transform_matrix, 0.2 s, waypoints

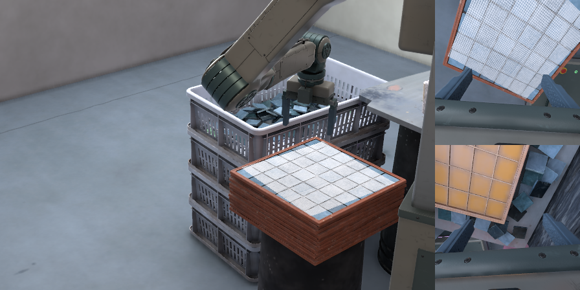R 684 -464 176, 0 0 -100, 0 -100 0, 110. L 369 445 143, 0 0 -100, 0 -100 0, 110. Camera -1215 -130 947, 79 41 -46, 47 -88 0
right matrix: 1.000 0.000 -0.002 0.684 0.000 -1.000 -0.001 -0.464 -0.002 0.001 -1.000 0.176; gripper: 0.110
left matrix: 1.000 0.000 -0.002 0.369 0.000 -1.000 -0.001 0.445 -0.002 0.001 -1.000 0.143; gripper: 0.110

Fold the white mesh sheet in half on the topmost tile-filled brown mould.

right matrix: 1.000 0.000 -0.001 0.684 0.000 -1.000 -0.001 -0.464 -0.001 0.001 -1.000 0.176
left matrix: 0.988 -0.156 -0.003 0.356 -0.156 -0.988 -0.001 0.438 -0.003 0.001 -1.000 0.143; gripper: 0.070
